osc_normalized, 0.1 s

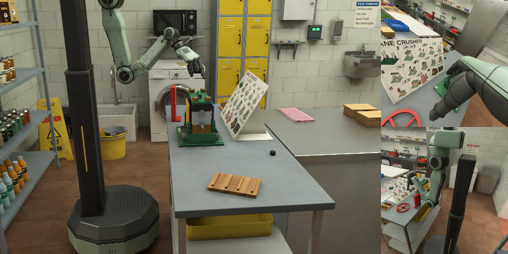R 517 -177 1109, 28 3 -96, 35 -93 8, 81, tips 20 -12 148, 20 124 149, 8 53 90, -13 48 79. Base. Camera 238 -1971 1460, 13 93 -33, 99 -13 0

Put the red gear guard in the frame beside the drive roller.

[0.000, 0.019, -0.003, -0.010, -0.005, -0.014, -0.41, 0.000, 0.000, 0.000, 0.000, 0.000, 0.000, 0.000, 0.000, 0.000, 0.000, 0.000, 0.000, 0.000, 0.000, 0.000]
